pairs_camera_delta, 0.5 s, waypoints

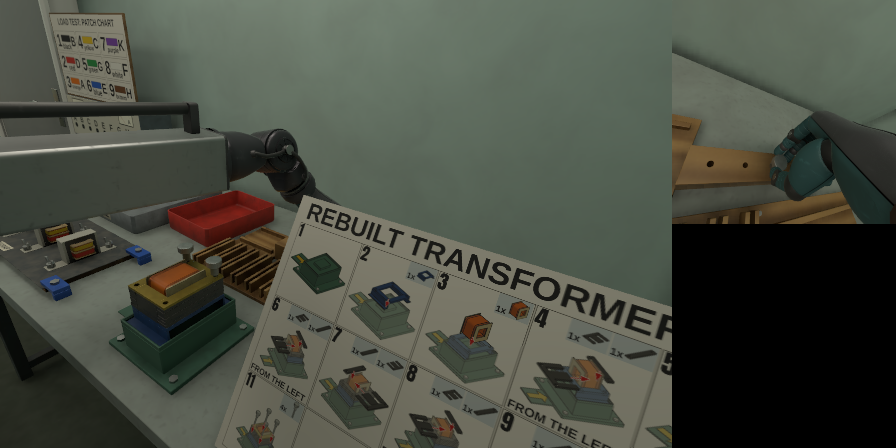R -30 42 698, -8 90 42, 88 -14 45, 14, tips 16 32 121, 24 61 122, 6 61 123, -8 30 75, -17 31 66. Base. Camera 402, 8 -90 -42

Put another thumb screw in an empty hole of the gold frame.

position x=-5 y=-61 z=-39 rotation rx=-0.1 ry=+2.2 rz=+0.9 grip=-14 thumb thumb_x=+1 thumb_y=+11 thumb_z=-4 index index_x=-1 index_y=-6 index_z=-1 middle middle_x=+0 middle_y=-7 middle_z=-3 ring ring_x=+0 ring_y=-2 ring_z=-7 little little_x=+1 little_y=-1 little_z=-7 | base forward=+0 left=+0 turn_left=+0.0
